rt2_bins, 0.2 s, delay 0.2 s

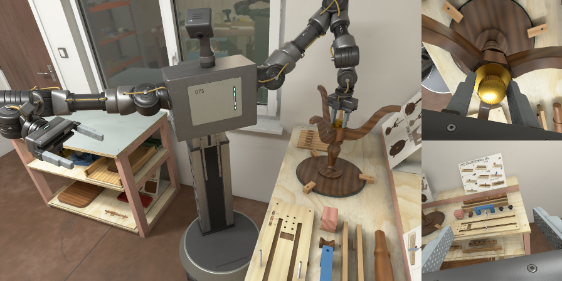R 446 -441 550, 50 80 -34, 84 -55 -3, 110. L 224 520 294, 1 0 -100, 95 33 0, 43. Base. Camera 1100 -264 907, -83 19 -53, 28 96 -9

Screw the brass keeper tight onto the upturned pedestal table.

0 128 128 128 128 128 128 0 128 128 128 128 128 212 156 128 128 128
